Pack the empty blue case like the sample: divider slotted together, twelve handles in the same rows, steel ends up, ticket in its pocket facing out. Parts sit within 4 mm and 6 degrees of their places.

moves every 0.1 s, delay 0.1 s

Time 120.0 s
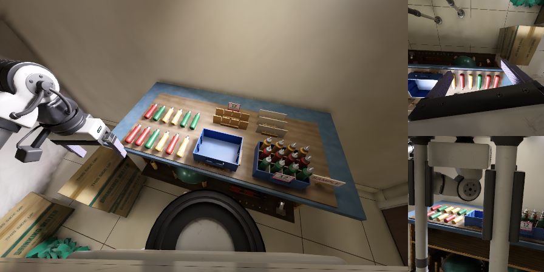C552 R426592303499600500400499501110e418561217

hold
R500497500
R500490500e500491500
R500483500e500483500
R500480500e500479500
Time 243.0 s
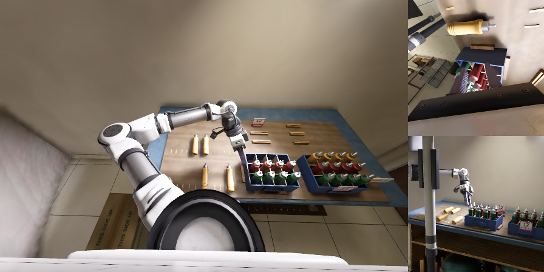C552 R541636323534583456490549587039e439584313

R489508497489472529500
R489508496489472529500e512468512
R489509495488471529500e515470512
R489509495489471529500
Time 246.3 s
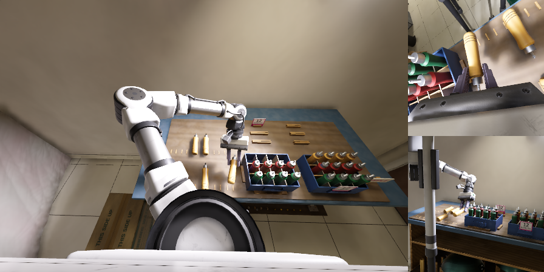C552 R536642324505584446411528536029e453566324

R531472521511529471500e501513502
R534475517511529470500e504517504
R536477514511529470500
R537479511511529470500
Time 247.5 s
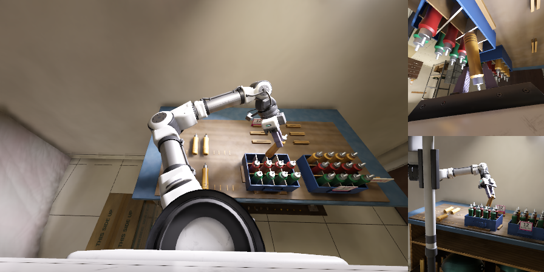C552 R583620331549571449557518580029e473598332

R524505489505514485500e517519500
R512504494503507492500
hold
hold
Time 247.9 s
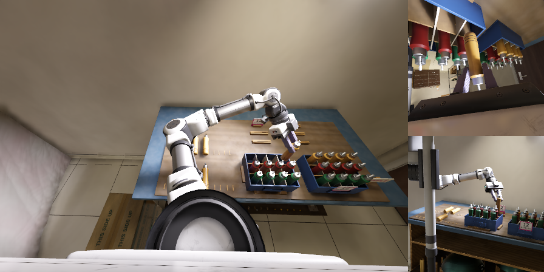C552 R592622327553565445572500569029e478603332

hold
R499508501
R500517502500499500500
R500525502
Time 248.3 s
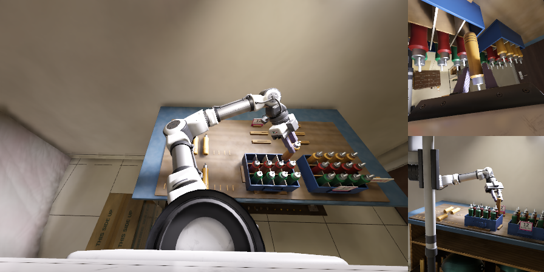C552 R592624328553565445572500569029e477605331

R500528501e498511495
R500528500
R500525500
R500519500
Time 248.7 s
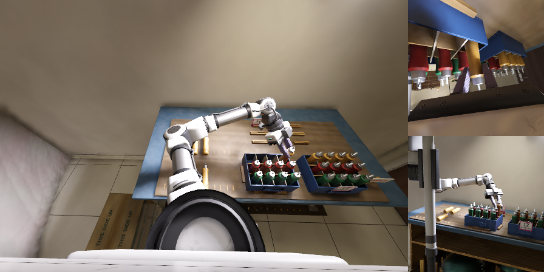C552 R592635328553565446572500570029e477611329

R500512500500500501510
R500506500
hold
hold
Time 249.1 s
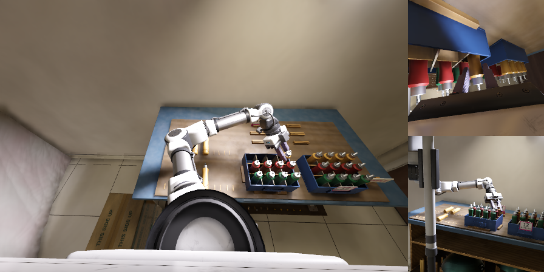C552 R592640328553565445572500570039e477612328

hold
hold
hold
hold
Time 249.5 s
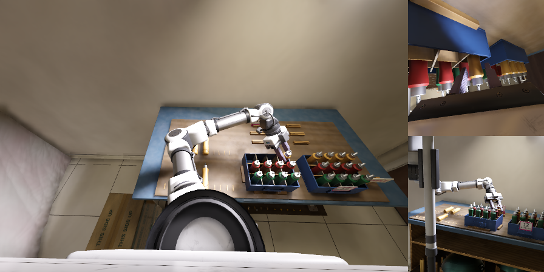C552 R592640328553565445572500570039e477612328

R495494505
R489489510
R483485513499497503500
R478485513497493507500e483484501
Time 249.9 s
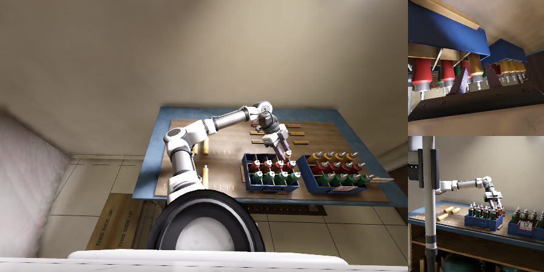C552 R589637330553565446571501570039e475610328

R470489509494484515500e473477499
R462496505491477523500e468472497
R457501500489473528500e466471494
R455504497488472529500e468468493
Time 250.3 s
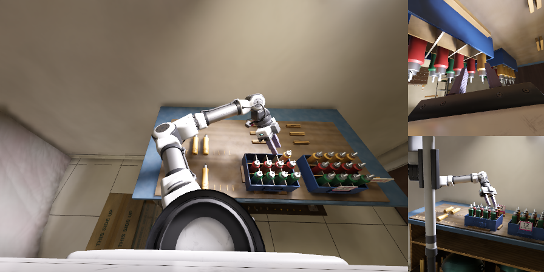C552 R576633334549573452549523584039e463599327

R455506495489471529500
R454507494489471529500
R453508492488471529500e477469490
R453509491488472529503e479466490
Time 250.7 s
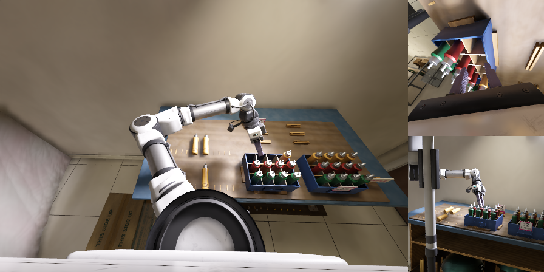C552 R557635331536583457497547588039e451587323

R452509491488472530500
R452509490488472530500
R452509490489471529500
R452510489489471529500e487473488
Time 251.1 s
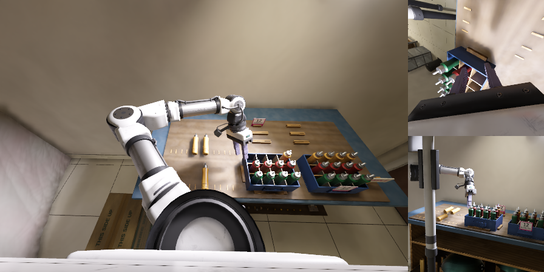C552 R537639327518587454443548567042e443574318

R451511488488471529500e490473489
R450511487488472529500e491476489
R449512487489472528500e490481487
R452512487490474527500e491484488
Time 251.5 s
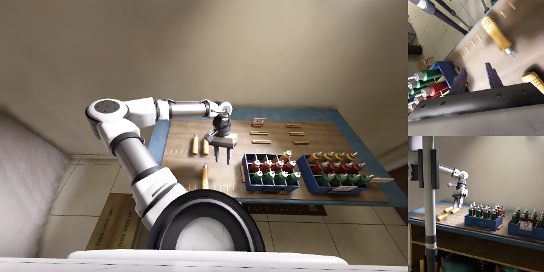C552 R516644322505583444407525529042e438565313

R461510490492480521500e492490490
R474507493495488513500e494494493
R487505497497494506500e499498498
R496502499e500500500
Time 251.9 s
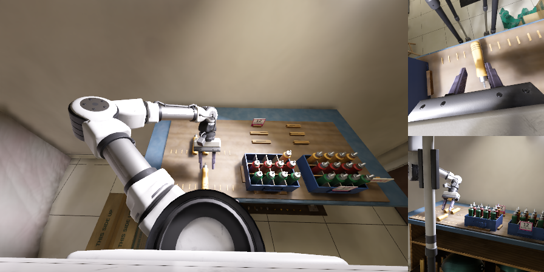C552 R502648318500577437400501502042e436562310

hold
hold
hold
hold
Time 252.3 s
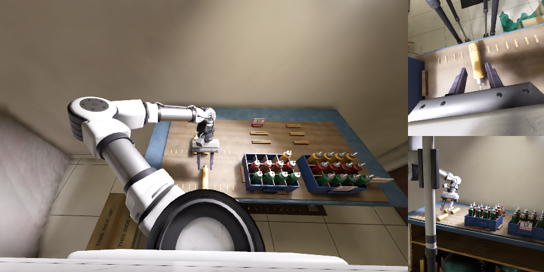C552 R502648318499577436400501501042e436562310

R500506500501501501500
R500512500
R500518500
R500521501
R500520500
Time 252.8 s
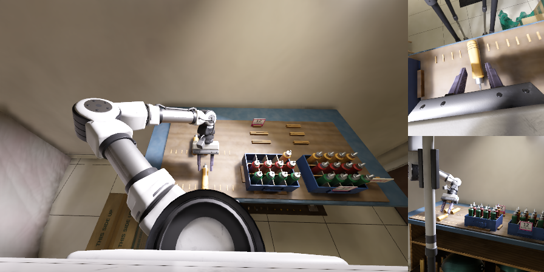C552 R501653318498577437400499502042e437566311

R500516500500500500475
R500509500
hold
hold
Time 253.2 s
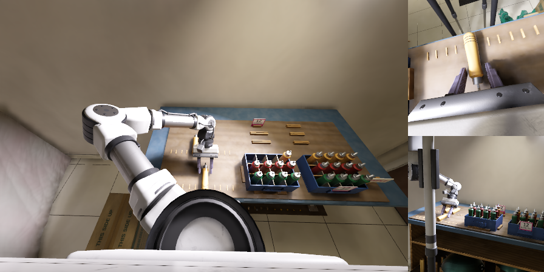C552 R502659318498577436400499502042e437569312

hold
R500500500
R500499500
R500491500501502498500e501492499
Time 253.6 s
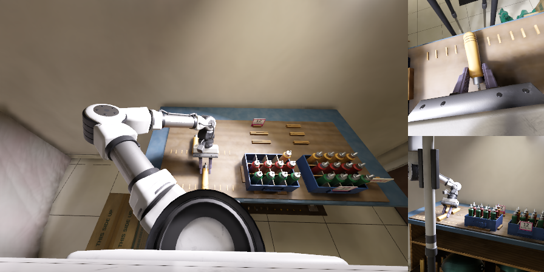C552 R502659318498577437400499502030e437569312

R502482501502505495500
R510472505505512487500
R519466509507521479500
R528465513510527474500e498498497
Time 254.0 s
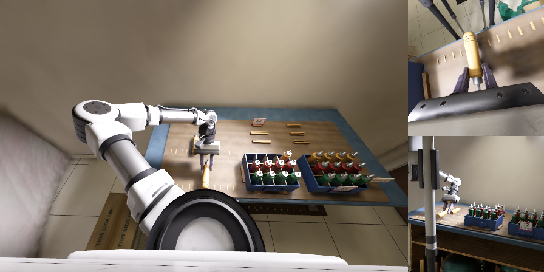C552 R506648320501581442403516520030e435565309

R536468514511529472500e500505501
R541471514511529471500e503512505
R544473513510529470500e504518507
R546475513510529470500e507521510
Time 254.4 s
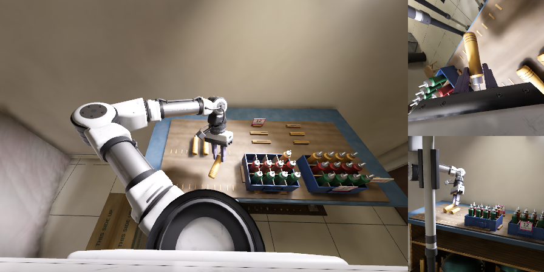C552 R522636326514587452433544560030e436569311

R547477511511529470500e510526512
R548478509511529470500e514529514
R548480507511530470500e517531515
R549482505511530470500e522530517
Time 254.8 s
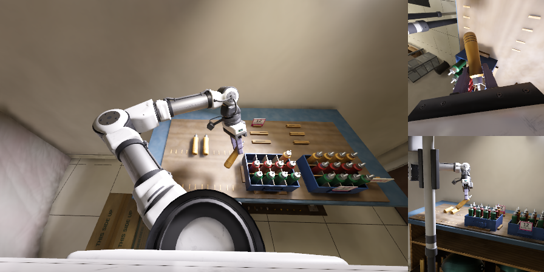C552 R541627330531584456486549586030e442581317

R550484503511529470500e526533517
R551486501511529470500e528534516
R551488498511529470500e533532516
R551494495511528471500e536534514
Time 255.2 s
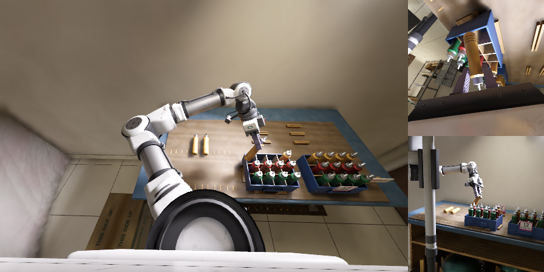C552 R562621330546575453541530586030e454593324

R549498493511527472500e538533512
R539503492508521478500e532527508
R526505493505514485500e521518504
R512504496503506493500e510509501
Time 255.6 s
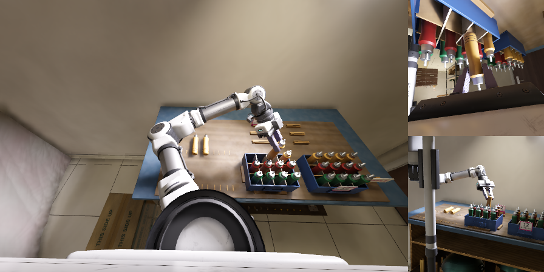C552 R579621328552566445571502571030e467604328

R504502499
hold
R500500500500500500500
R500501500
R499507501500500499500
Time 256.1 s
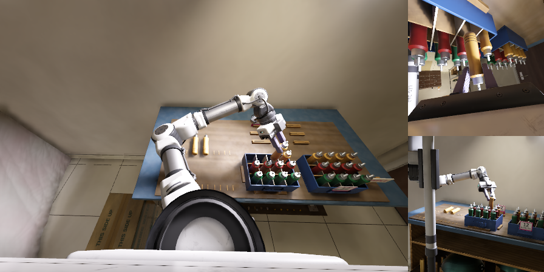C552 R580622327553565446572500569030e468605328

R499515502499500499500
R499523502499500499500
R500528501e499513494
R500528500e498511494
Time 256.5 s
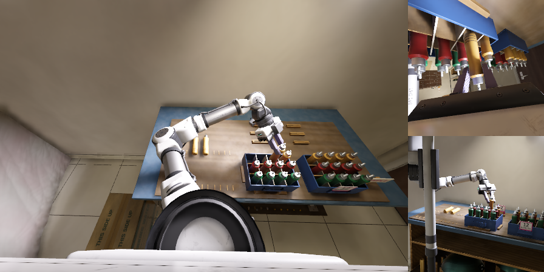C552 R580629328553564445572500569030e467610325

R500525500e499510495
R500519500e500508496
R500512500500500500510
R500506500
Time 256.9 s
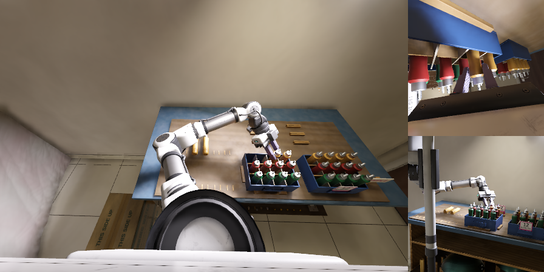C552 R580638328553564445572499569030e467614323

hold
hold
hold
hold
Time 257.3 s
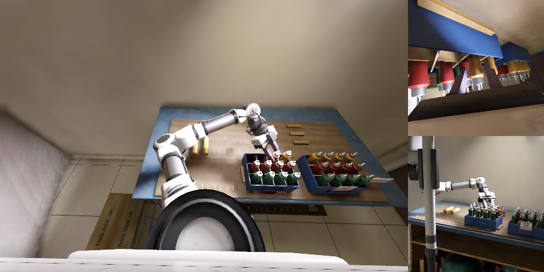C552 R580640328553564445572500569040e467614323

hold
hold
hold
hold
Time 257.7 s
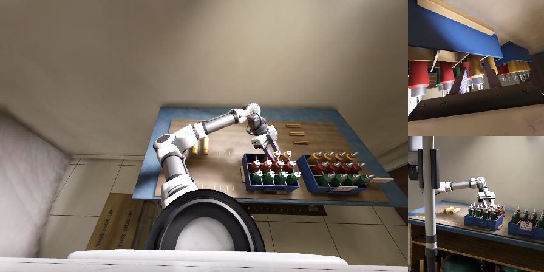C552 R580639328553564445572499569040e467614323

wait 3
R496494505
R490489510500499501500
R483485516499496504500
R477485519497492508500
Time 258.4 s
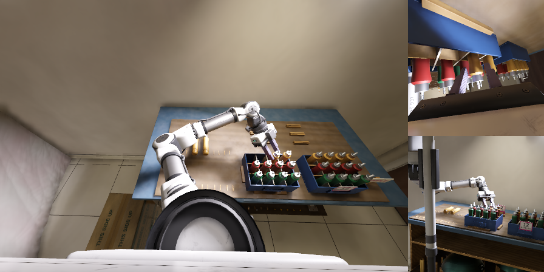C552 R577637331553565445571500570040e465612324

R471489521493484516500e480475501
R466496521490476524500e477468501
R463502520489472528500e478465500
R462504519489472529500e481466499
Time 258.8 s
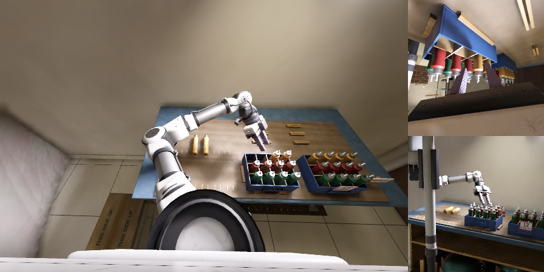C552 R564633339549572452547524585040e457600324

R462506517489472529500e485467499
R462507517489472529500e489467500
R461508517489472529500e492469500
R461509516488472529503e496472501
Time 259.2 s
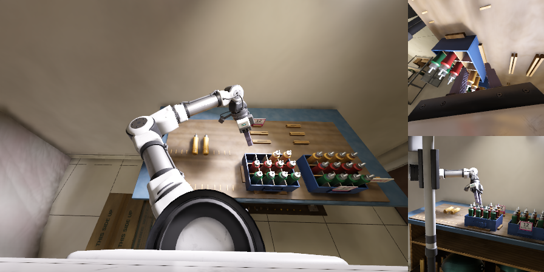C552 R549635346536583457496548588040e451587323

R461509515488472529500e499473502
R460509515489472529500e500473502
R460509515489472529500
R460509515489472529500
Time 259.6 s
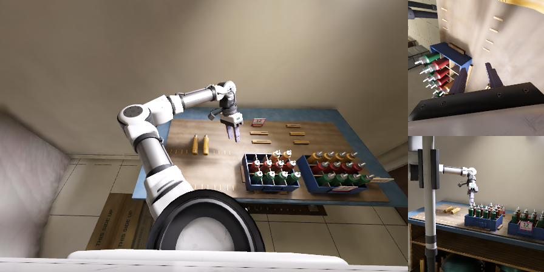C552 R532638352519587454443548567043e451576324

R460510514489472529500
R459511514489472529500e509487505
R458512515489472529500e511490506
R459512515490474527500
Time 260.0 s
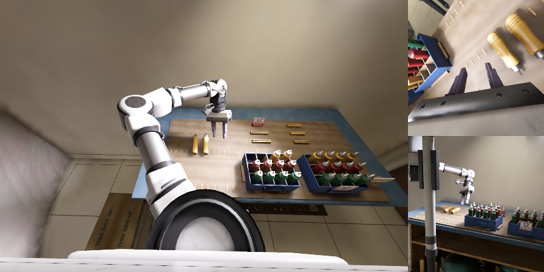C552 R515643358505583444408525529043e455571326

R467511511492480521500
R478509508495487514500
R489505504498493507500
hold
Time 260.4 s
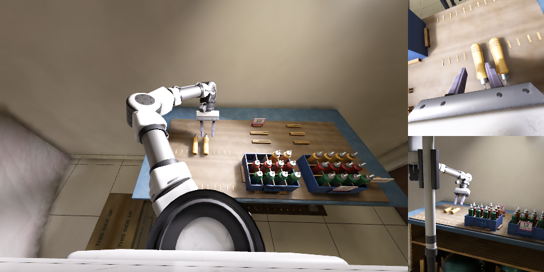C552 R503647363499577436400501502043e458573328

R499500500
R500500500500501500500
hold
R500501500
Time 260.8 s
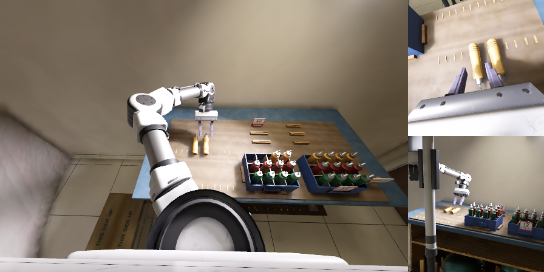C552 R502647363499577436400500501043e458573328

R500506500
R500512500500501500500
R501519500
R501522500e506511504
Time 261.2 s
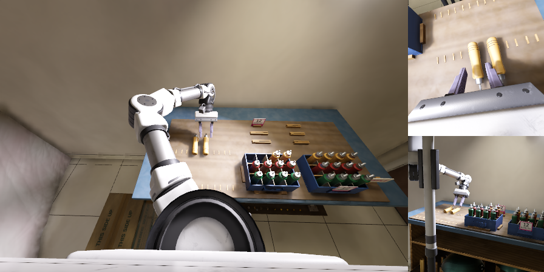C552 R502650363498577436400500502043e458576328

R500520500e505509503
R500516500500500500475e504507502
R500510500
hold
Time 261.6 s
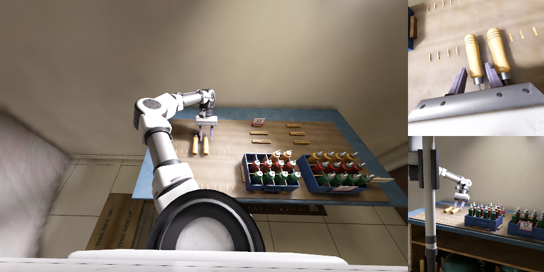C552 R502658363498577436400500502043e460579329

hold
R500499500
hold
R500498500
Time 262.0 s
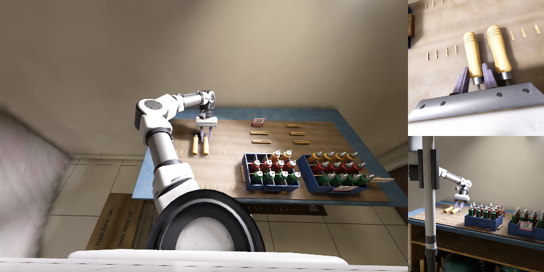C552 R502658363498577436400500502030e460579329

R500491500500502498500
R502482499502505495500
R508472496505512487500
R516466492508520479500
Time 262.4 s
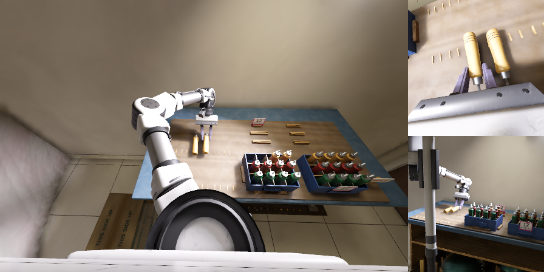C552 R504652362500579439401508511030e457575327

R525465488510526473500e479486487
R532467484510529471500e481490487
R536470482510529471500e483499488
R537473481511529470500e486506490
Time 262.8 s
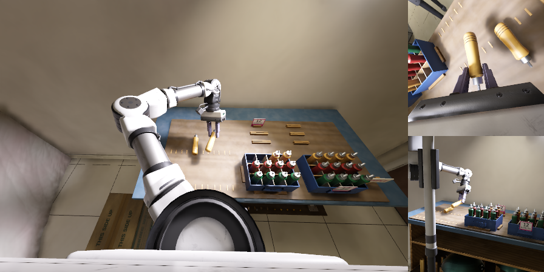C552 R516638356510586450423539551030e449572322

R538475480511529470500e486512490
R539477479511529470500e491516494
R540478478510529470500
R540481477510529471500
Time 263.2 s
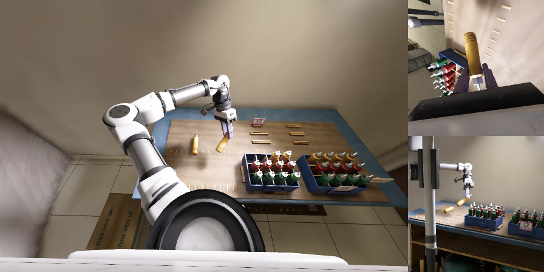C552 R532629348527586456471551581030e445578319

R541481478511529470500
R541483477511529470500e507530502
R541486477511529470500e512531504
R540489476511529471500e516533505
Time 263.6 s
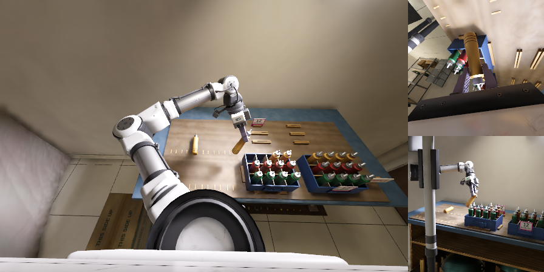C552 R549622338543578455527537589030e448590320

R540493476510529471500e520537505
R538497477510527472500e523535505
R531502482508521478500
R522505487505514485500
